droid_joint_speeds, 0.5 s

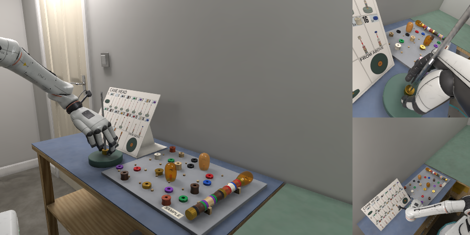R joints -49 13 107 -68 85 113, 520 285 58, 24 8 -97, 42 -91 2, 38, tips 21 37 177, 34 96 178, 9 96 178, -14 58 89, -31 56 81. Torso joints 328. Base. Camera 220 -689 429, 54 80 -24, 83 -56 0

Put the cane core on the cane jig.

[0.29, -0.50, 0.62, 0.19, -1.45, -0.69, 0.73, 0.000, 0.000, 0.000, 0.000, 0.000, 0.000, 0.000, 0.000, 0.000, 0.000, -0.001, 0.008, 0.001, -0.001, 0.007, 0.000, 0.000, 0.000, 0.000]
